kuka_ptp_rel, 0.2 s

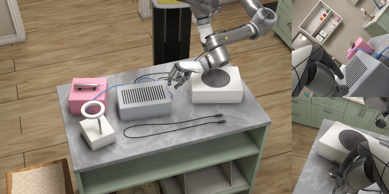R joints 111 22 -98 111 -115 65 -47, 455 129 104, -9 27 -96, 99 -7 -12, 0, tips 18 40 122, 21 61 123, 7 48 67, -11 46 60. L joints 66 33 -57 87 109 -34 -54, 702 -99 132, 24 -53 -81, 9 85 -52, 6, tips 16 -34 134, 17 -66 135, 7 -47 80, -11 -43 71. Torso joints 709. Base. Camera 2025 -300 1338, -72 4 -69, 8 100 -3

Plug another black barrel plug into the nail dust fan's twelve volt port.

R: PTP_REL {A1 -0.68, A2 -0.54, A3 0.62, A4 -2.14, A5 3.87, A6 2.75, A7 3.88}
R: GRIP(0.1)
R: SET_thumb({thumb_x 1.0, thumb_y 1.1, thumb_z 0.0})
R: SET_index({index_x 1.4, index_y -1.5, index_z -0.1})
